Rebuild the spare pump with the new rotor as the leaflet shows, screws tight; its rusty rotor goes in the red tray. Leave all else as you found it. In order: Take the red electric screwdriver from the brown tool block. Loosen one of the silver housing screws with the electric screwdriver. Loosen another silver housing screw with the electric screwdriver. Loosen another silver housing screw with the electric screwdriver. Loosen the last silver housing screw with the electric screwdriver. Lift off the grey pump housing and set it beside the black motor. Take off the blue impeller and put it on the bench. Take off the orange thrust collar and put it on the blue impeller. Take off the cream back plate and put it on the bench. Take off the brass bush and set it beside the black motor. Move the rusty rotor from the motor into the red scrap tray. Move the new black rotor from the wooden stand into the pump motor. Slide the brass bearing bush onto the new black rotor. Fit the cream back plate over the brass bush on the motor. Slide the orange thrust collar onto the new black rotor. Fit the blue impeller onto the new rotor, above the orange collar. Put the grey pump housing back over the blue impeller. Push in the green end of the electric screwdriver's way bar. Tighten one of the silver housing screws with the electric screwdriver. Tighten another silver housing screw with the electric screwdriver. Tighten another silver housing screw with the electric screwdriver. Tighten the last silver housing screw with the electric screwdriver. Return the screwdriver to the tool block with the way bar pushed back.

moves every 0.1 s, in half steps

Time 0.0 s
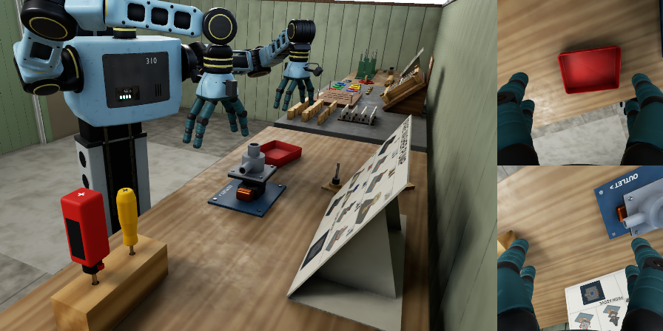C523 R486563441500600500573500568111t519434631i519566631m481566631r481434631e409503435 L541568545500600500427500432112t519566631i519434631m481434631r481566631e510546607

R496498500 L496496500
E491501
E467502
E433504
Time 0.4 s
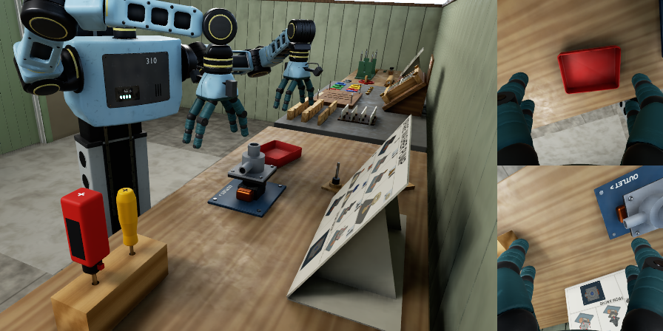C523 R486563441500600500573500568111t519434631i519566631m481566631r481434631e409503435 L540568545499600500427500432112t519566631i519434631m481434631r481566631e510546607

E400505
R498496500 E377507
E370507
E379507
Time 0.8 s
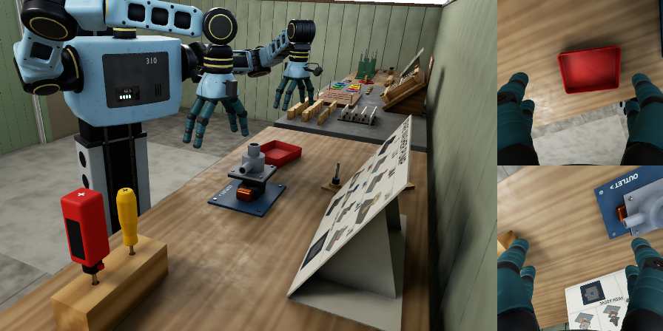C523 R486563441500600500573500568111t519434631i519566631m481566631r481434631e409503435 L540568545499600500427500432112t519566631i519434631m481434631r481566631e510546607

E403505
E438503
hold
hold
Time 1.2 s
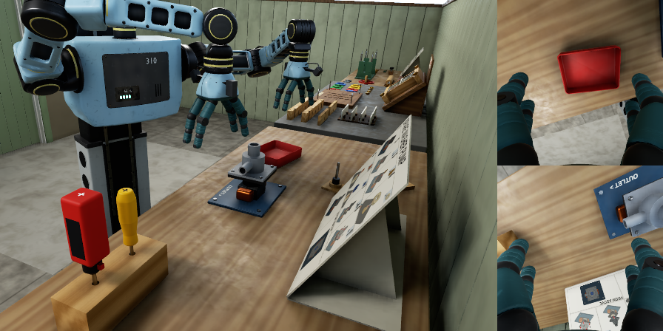C523 R486563441500600500573500568111t519434631i519566631m481566631r481434631e409503435 L540568545499600500427500432112t519566631i519434631m481434631r481566631e510546607

hold
hold
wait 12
R496488502e501492501 L497488500e500490500
R496472502e501476501 L497472500e500474500
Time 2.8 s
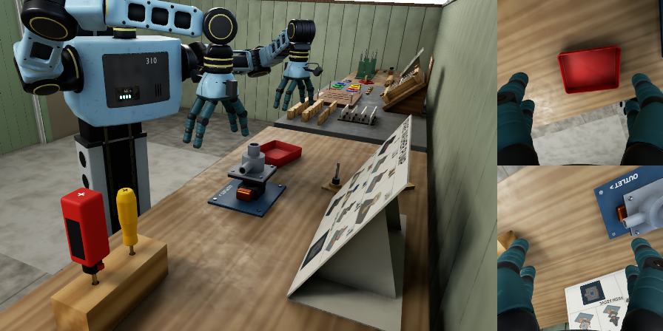C523 R486563441500600500573500568111t519434631i519566631m481566631r481434631e409503435 L540568545499600500427500432112t519566631i519434631m481434631r481566631e510545607

R497456500e501460501 L497456500e501458499
R496448499e503454500 L497448500e500450500
R496454499e503456500 L497452500e500454500
R497468500e503470500 L497466500e500468500
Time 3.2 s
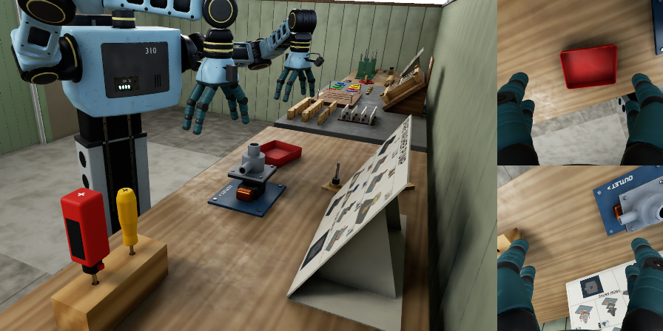C523 R486555441500600500573500568111t519434631i519566631m481566631r481434631e409495435 L541560545499600500427500432112t519566631i519434631m481434631r481566631e510538607

hold
R497494500 L497494500
hold
hold
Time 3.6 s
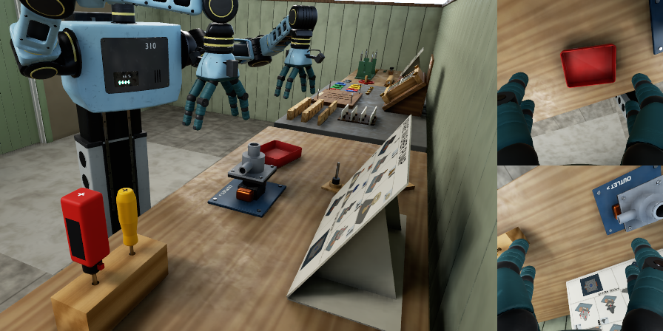C523 R486553441500600500573500568111t519434631i519566631m481566631r481434631e409493435 L541559545499600500427500432112t519566631i519434631m481434631r481566631e510536607

hold
L496496499500502497500
L501496490497506494500
L508494477495516487500
L517492458494528478500
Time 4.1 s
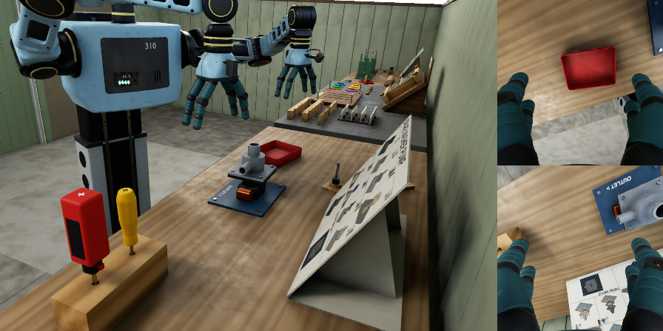C523 R486553441500600500573500568111t519434631i519566631m481566631r481434631e409493435 L541559544503600499424501435112t519566631i519434631m481434631r481566631e511536607

L525488441490542466500
L530482421487556455500
L533472403488570442500
L533458386489584430500
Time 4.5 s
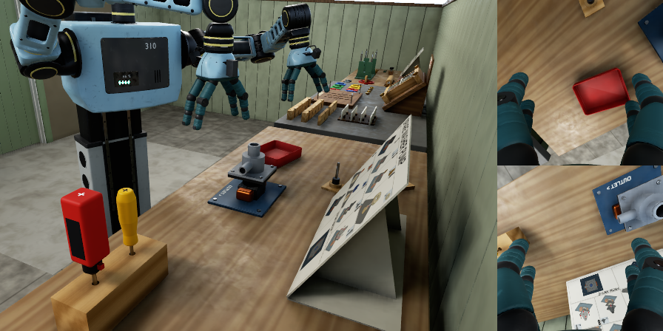C523 R486553441500600500573500568111t519434631i519566631m481566631r481434631e409493435 L548556531525596489410519460112t519566631i519434631m481434631r481566631e513531605

L525440370495600417500
L509422358501614402500
L486408351510626386500e506466484
L459398350515632372500e498456493
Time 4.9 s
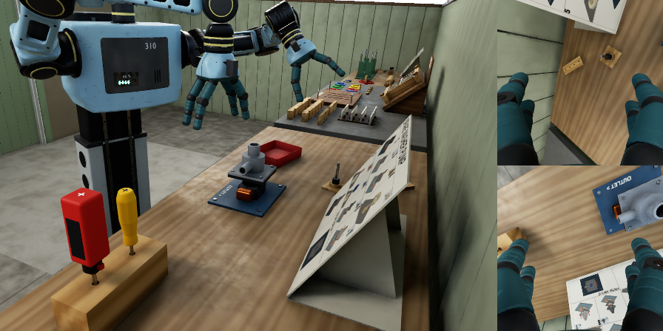C523 R486553441500600500573500568111t519434631i519566631m481566631r481434631e409493435 L552544506557573461428566518112t519566631i519434631m481434631r481566631e516524601

L443402371518624366500e490466505
L455426407506596385500e489510515
L481468433489566421500e499564513
Re503502500 L499508439472550457500e506598503
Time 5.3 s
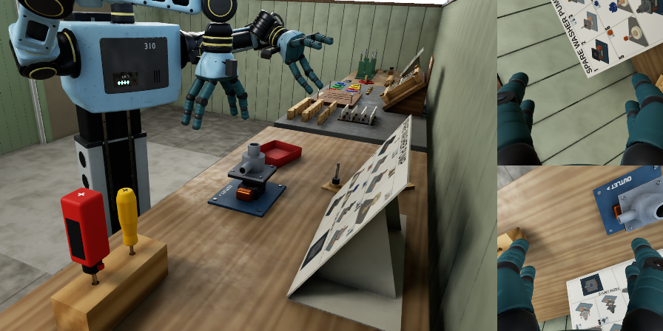C523 R485553441500600500573500568111t519434631i519566631m481566631r481434631e409493435 L545530485559533426507589545112t519566631i519434631m481434631r481566631e515523602

L493542431467548477500e510608490
L469554419467554480500e511604480
L445542416472564466500e513580468
L438518429478572441500e514540467
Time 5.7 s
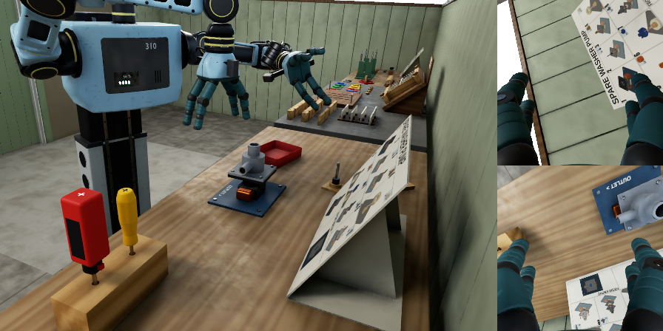C523 R486553441500600500573500568111t519434631i519566631m481566631r481434631e409493435 L542537472536509407532592521112t519566631i519434631m481434631r481566631e517540599

L447504457489574418500
L453514489501576405500
L441530516508582403500
L408534532514590409500
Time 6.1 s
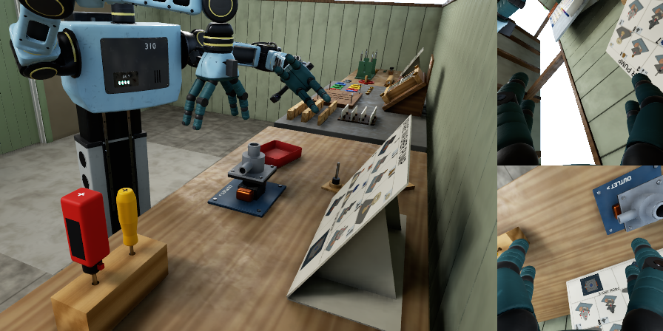C523 R486553441500600500573500568111t519434631i519566631m481566631r481434631e409493435 L531539467491498400578562492112t519566631i519434631m481434631r481566631e519538596

L373532540521596416500e516482477
L360530548530596421500e520480470
L376538560538590424500e521478465
L414552573547578423500e521476462
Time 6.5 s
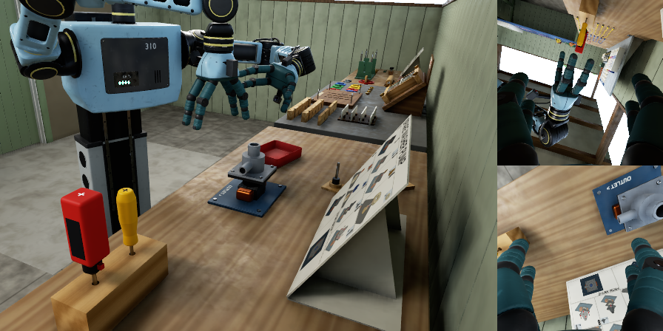C523 R486553441500600500573500568111t519434631i519566631m481566631r481434631e409493435 L508546475444528422583525450112t519566631i519434631m481434631r481566631e521535593

L458558581554566422500e520474467
Re504502501 L496554584557552421500e516468468
L526542584557538424500e512464470
L547528579554526427500e509462476
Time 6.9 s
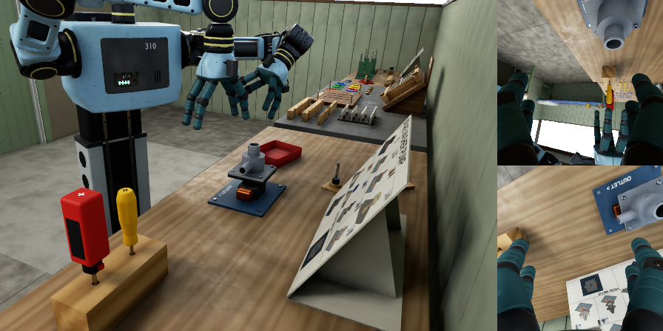C523 R486553441500600500573500568111t519434631i519566631m481566631r481434631e409493435 L505557490448574458569508428112t519566631i519434631m481434631r481566631e523530588

L559512574551516433500e508464477
L565498568547508437500e506468479
L563488561540504445500e504472484
L556480552534500452500e502474486
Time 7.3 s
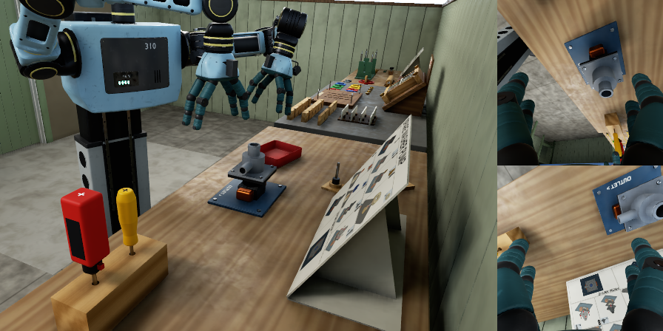C523 R486553441500600500573500568111t519434631i519566631m481566631r481434631e409493435 L517559504478596485566503425112t519566631i519434631m481434631r481566631e524524586

L545478542528496461500e502478486
L534478531523496469500e502480489
L522484520516496480500
L512488511508498488500
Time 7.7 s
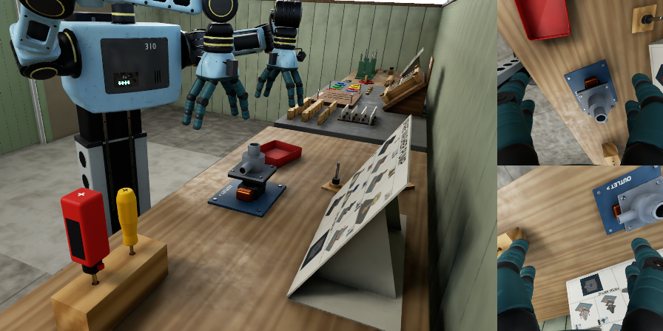C523 R486553441500600500573500568111t519434631i519566631m481566631r481434631e409493435 L525556510498600499568500427112t519566631i519434631m481434631r481566631e524521585

hold
hold
hold
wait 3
L494494500
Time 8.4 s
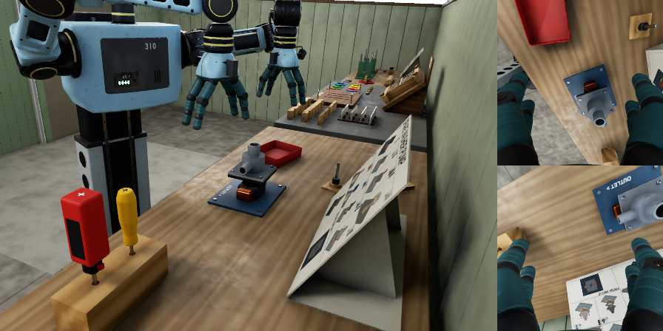C523 R486553441500600500573500568111t519434631i519566631m481566631r481434631e409493435 L525556511500600500568500427112t519566631i519434631m481434631r481566631e524520585

L493494502
hold
hold
hold
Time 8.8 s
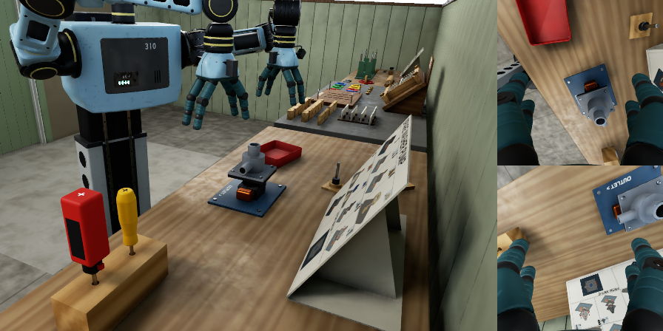C523 R486553441500600500573500568111t519434631i519566631m481566631r481434631e409493435 L525555511500600500568500427112t519566631i519434631m481434631r481566631e524520585

R467496486500494500500t500504500i500496500m500496500r500504500
R434494471500486500500t500512500i500488500m500488500r500512500
R404492457500480500500t500512500 L496496499
R389490452500478500500t500511500i500489500m500489500r500511500
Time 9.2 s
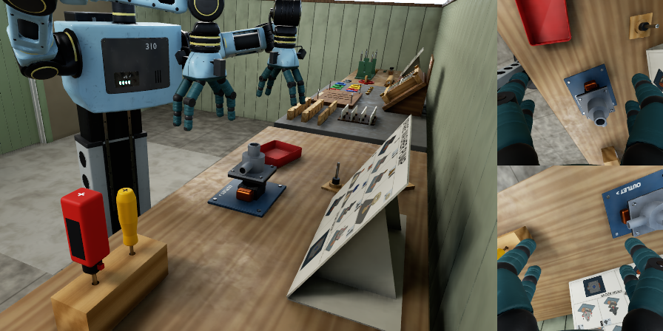C523 R477553437500600500569500573095t519445631i519556632m481556632r481444632e400491430 L525556511500600500568500427112t519566631i519434631m481434631r481566631e524520585

R383488449500476500500t500511500i500490500m500490500r500510500
R383488449501476501500t500511500i500489500m500489500r500511500
R382488448500474503500t500511500i500489500m500489500r500510500
R382490448500474503500t500510500i500490500m500490500r500510500
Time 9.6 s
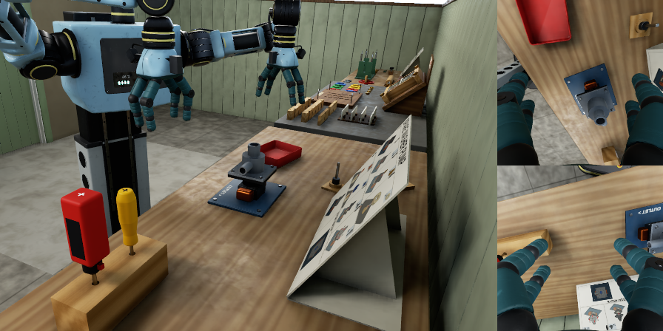C523 R457551428501600500557499582070t519458631i519544632m481544632r481455632e380493423 L525555511500600500568500427112t519566631i519434631m481434631r481566631e524520585

R382490448500474503500t500504500i500491500m500491500r500509500
R382490448500476503500t500503500i500496500m500496500r500504500
R382488448500476503500t500500499i500500499m500500499r500500499e397538500
R383488446500476503500t500508499i500490499m500490499r500510499e400542505
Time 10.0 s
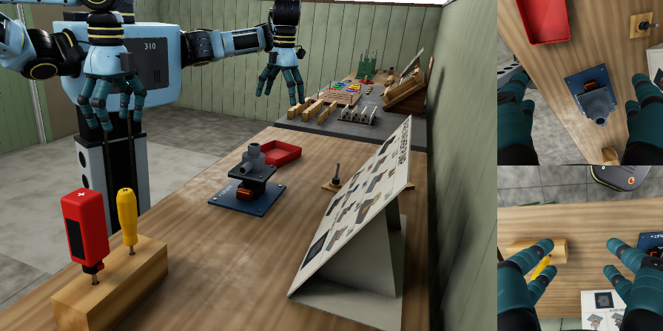C523 R436550418501600500544500590058t519463631i519538631m481538631r481462631e359499421 L525555511500600500568500427112t519566631i519434631m481434631r481566631e524520585

R383490449500476503500t500501500i500498500m500498500r500502500
R383490449500476503500t500508499i500487498m500487498r500512498
R383490449500476503500t500497500i500502500m500502500r500498500
R385488448499474504500
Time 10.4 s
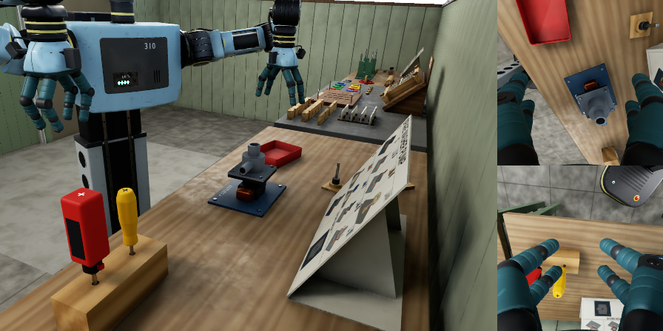C523 R416548409502600501530499595044t519469631i519529630m481529630r481470630e342510423 L525555511500600500568500427112t519566631i519434631m481434631r481566631e524520585

R385490448497474503500
R388490450497476503500
R409492462500482503500i500502500m500502500
R437492474500486503500
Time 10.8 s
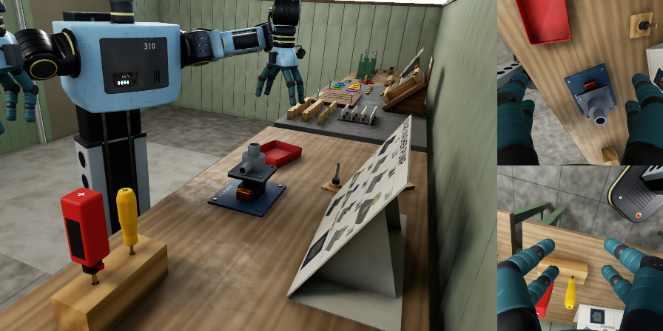C523 R397547400502600500516500599054t519464631i519535631m481535631r481465631e331522427 L525555511500600500568500427112t519566631i519434631m481434631r481566631e524520585

R454494482499490504500
R461494483499492504500
R470494488499494501500
R480496492e497504503
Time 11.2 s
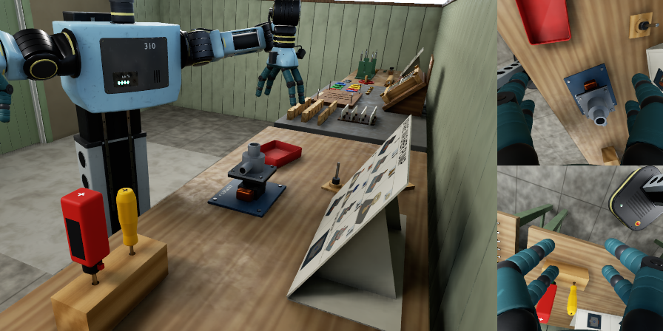C523 R390546396501600500510500599055t519464631i519535631m481535631r481465631e329525428 L525555511500600500568500427112t519566631i519434631m481434631r481566631e524520584

R491496497500498500500e501498501
Re503496500
hold
hold
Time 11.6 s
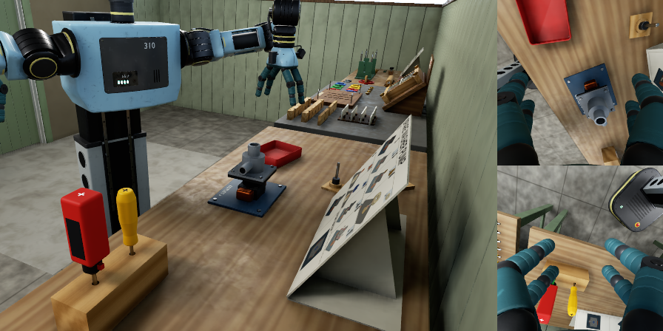C523 R389546396501600500509499600055t519464631i519535631m481535631r481465631e329525429 L525555511500600500568500427112t519566631i519434631m481434631r481566631e524520585

hold
B501499502
B504495511
B509488527
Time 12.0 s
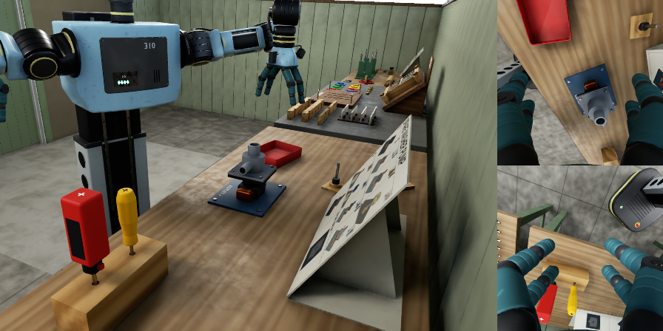C523 R390546395501600500508500600055t519464631i519535631m481535631r481465631e330525427 L525555511500600500569500428112t519566631i519434631m481434631r481566631e523520585

B515481544
B520475557
B524471565
B525470569
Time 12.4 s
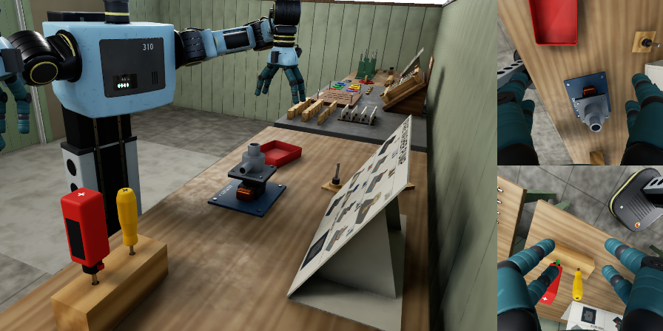C523 R411547381500600501493499600055t519464631i519535631m481535631r481465631e346525404 L525555517500600500580500440112t519566631i519434631m481434631r481566631e512520590

B525471568
B523473563
B519477553
B513483539
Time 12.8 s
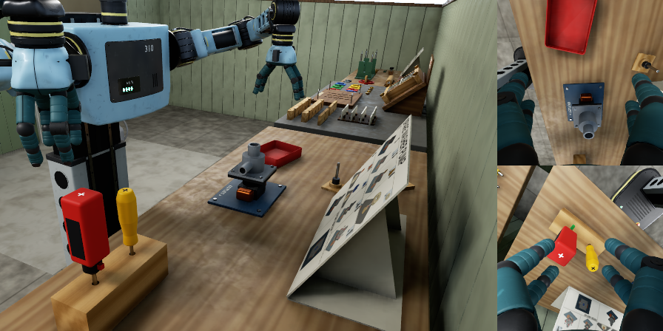C523 R437546370500600501474499597055t519464631i519535631m481535631r481465631e370525380 L525555524500600500589500455112t519566631i519434631m481434631r481566631e499520594

B508490523
hold
hold
hold
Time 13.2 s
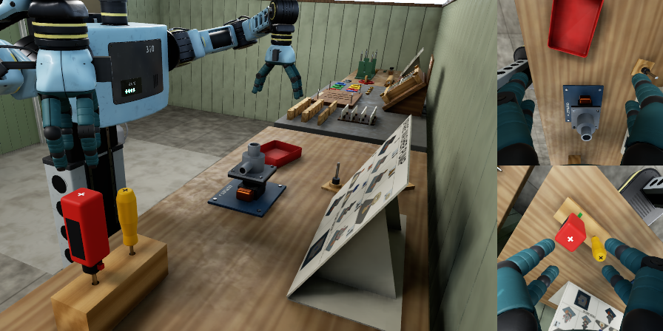C523 R443546369500600500470500596055t519464631i519535631m481535631r481465631e375526376 L524555527500600500591500459112t519566631i519434631m481434631r481566631e495520595

hold
hold
hold
hold
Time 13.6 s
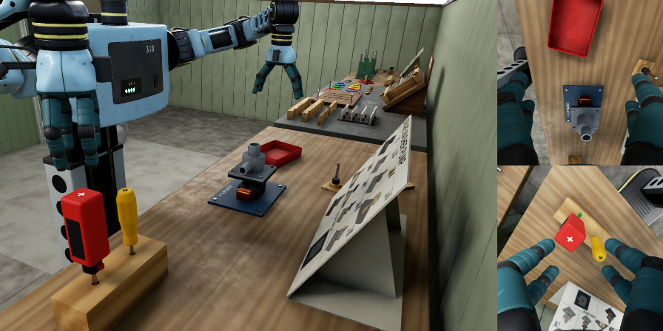C523 R443546368500600501471499596055t519464631i519535631m481535631r481465631e375525376 L525555526500600500591500459112t519566631i519434631m481434631r481566631e496520595

hold
R496512502
R495526498
R484532485500496500500
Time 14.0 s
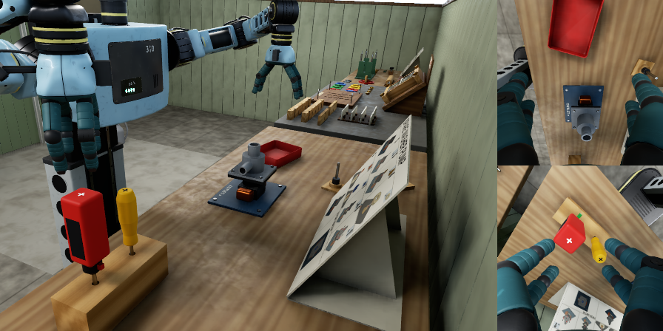C523 R443548368500600501471500596055t519464631i519535631m481535631r481465631e375527376 L525555527500600500591500459112t519566631i519434631m481434631r481566631e496520595

R471526476500492500500e477522508 Le501500497
R468518473498490501500e476516509 Le501500497
R470510477498492501500e481510506
R480504485498494501500e491506504
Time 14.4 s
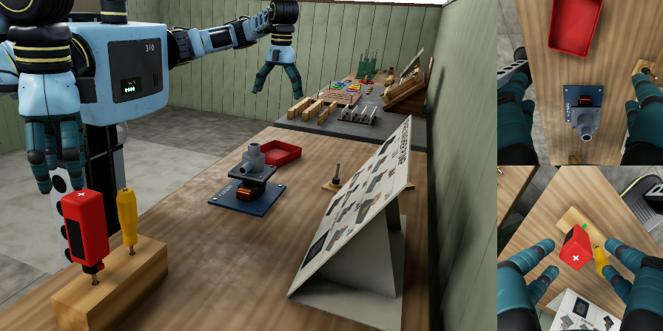C523 R438553364500600500466500594055t519464631i519535631m481535631r481465631e371530377 L525555527500600500591500459112t519566631i519434631m481434631r481566631e496520595

Re496504502
hold
hold
hold
hold
